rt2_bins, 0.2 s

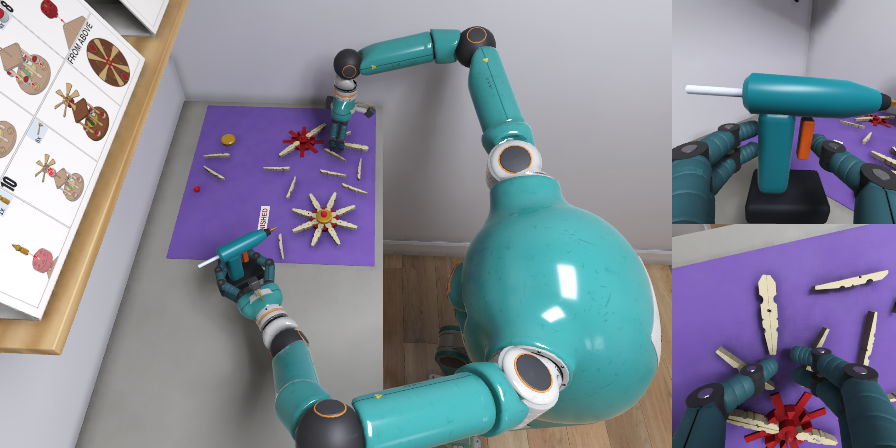R 499 -441 24, 7 16 -98, 4 99 16, 12, tips 0 -15 144, 12 14 145, -12 14 146. L 630 28 115, 67 -74 -8, -74 -67 -1, 46, tips 0 33 146, 12 -30 147, -12 -31 147. Base. Camera 311 537 1067, 11 -56 -82, -98 -19 -1

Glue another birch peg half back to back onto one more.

0 126 128 125 128 128 128 231 128 128 129 128 128 129 128 128 129 128 128 128 128 128 128 193 128 128 128 128 128 128 128 128 128 128 128 128
